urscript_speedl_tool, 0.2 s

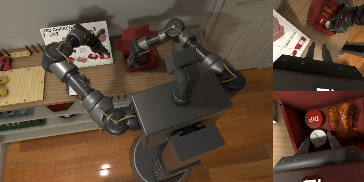R -42 1199 803, -10 95 29, 94 0 34, 58. L -212 1045 795, 44 89 15, 48 -9 -87, 24. Base. Camera 1226, -2 90 45, 100 3 0

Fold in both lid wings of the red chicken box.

speedl(in_tool([0.053, 0.002, -0.177, 0.03, -0.02, -0.08]), a=5) # right
rq_move(119) # right
speedl(in_tool([0.000, 0.000, 0.000, 0.00, 0.00, 0.00]), a=5) # left
rq_move(199) # left
set_base([0.000, 0.000, 0.00])
